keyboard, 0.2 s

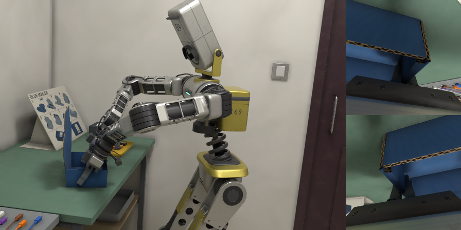R -345 539 1633, -53 84 -8, 16 0 -99, 9. L -309 549 1411, -51 86 -9, 17 0 -99, 10. Base. Camera 1376, 1 19 98, 100 -7 0

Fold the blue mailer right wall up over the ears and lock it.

R> f10 x9 L> x1
